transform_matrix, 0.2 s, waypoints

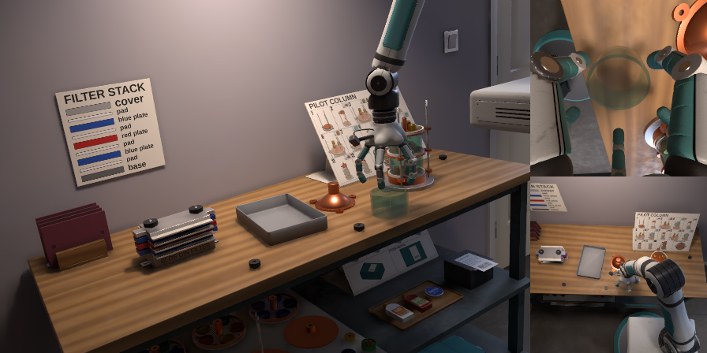R 411 222 104, 0 -1 -100, 51 -86 1, 113, tips 0 -65 147, 61 -20 147, 38 52 146, -38 52 147, -61 -20 147. Base. Camera -537 1117 515, 84 -47 -28, -51 -85 -12
matrix: 0.861 0.508 -0.003 0.411 0.508 -0.861 -0.008 0.222 -0.007 0.006 -1.000 0.104; gripper: 0.113; thumb: 0.000 -0.065 0.147; index: 0.061 -0.020 0.147; middle: 0.038 0.052 0.146; ring: -0.038 0.052 0.147; little: -0.061 -0.020 0.147
base: 0.000 0.000 0.000

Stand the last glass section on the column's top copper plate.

matrix: 0.861 0.509 -0.003 0.411 0.509 -0.861 -0.008 0.222 -0.007 0.005 -1.000 0.083; index: 0.061 -0.019 0.147; little: -0.061 -0.020 0.146
